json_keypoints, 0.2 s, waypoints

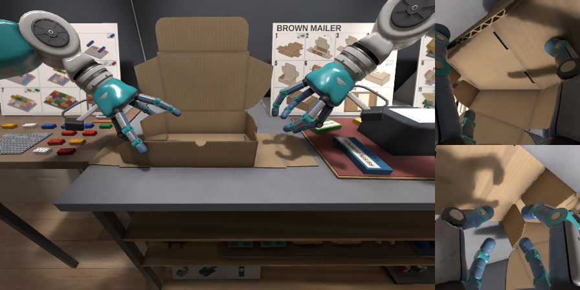R 484 -156 80, 12 56 -82, 19 80 57, 47, tips 0 -30 123, 30 0 123, 0 30 123, -31 0 123. L 485 152 51, 1 -58 -81, -13 81 -58, 122, tips 0 61 125, 80 0 120, 0 -74 123, -76 0 121. Base. Head 0 36. Camera 163 0 241, 81 0 -58, 0 -100 0
{"right": {"points": [469.8, -223.1, 178.5, 477.4, -182.5, 61.0, 490.4, -129.4, 99.1], "thumb": [0.0, -29.7, 123.0], "index": [30.0, 0.0, 123.3], "middle": [0.0, 30.4, 123.3], "ring": [-30.9, 0.0, 123.1]}, "left": {"points": [483.5, 222.0, 148.9, 475.4, 209.3, 10.4, 494.3, 95.2, 92.1], "thumb": [0.0, 60.7, 125.4], "index": [80.1, 0.0, 119.5], "middle": [0.0, -74.3, 122.5], "ring": [-76.1, 0.0, 121.4]}, "base": [0.0, 0.0, 0.000], "head": [0.001, 0.620]}

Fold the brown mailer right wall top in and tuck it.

{"right": {"points": [468.2, -224.5, 182.7, 478.8, -190.6, 64.0, 499.0, -141.4, 96.1], "thumb": [0.0, -28.0, 122.6], "index": [26.0, 0.0, 122.3], "middle": [0.0, 26.1, 122.3], "ring": [-26.7, 0.0, 122.2]}, "left": {"points": [482.4, 224.4, 131.2, 472.7, 210.3, -8.2, 493.2, 94.6, 78.6], "thumb": [0.0, 73.8, 121.9], "index": [73.0, 0.0, 122.1], "middle": [0.0, -73.3, 123.1], "ring": [-73.1, 0.0, 122.8]}, "base": [0.2, 0.0, 0.000], "head": [0.013, 0.610]}
